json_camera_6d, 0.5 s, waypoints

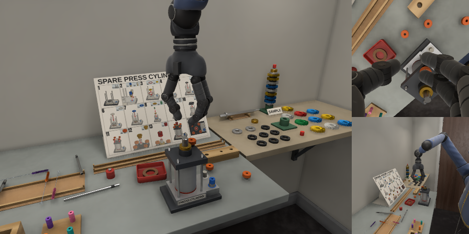R 29 -5 641, 3 93 36, 86 16 -49, 29, tips 0 -26 177, 15 25 178, -15 25 178. Base. Camera 1234, -2 -93 -36
{"arm": {"position": [0.029, -0.005, 0.641], "rotation": [0.511, -0.323, 0.796, 0.859, 0.163, -0.485], "gripper": 0.029, "thumb": [0.000, -0.026, 0.177], "index": [0.015, 0.025, 0.178], "middle": [-0.015, 0.025, 0.178]}, "base": [0.000, 0.000, 0.000]}

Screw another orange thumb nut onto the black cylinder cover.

{"arm": {"position": [0.025, 0.090, 0.714], "rotation": [0.415, -0.341, 0.843, 0.909, 0.131, -0.395], "gripper": 0.028, "thumb": [0.000, -0.026, 0.176], "index": [0.015, 0.024, 0.178], "middle": [-0.015, 0.025, 0.178]}, "base": [0.000, 0.000, -0.001]}
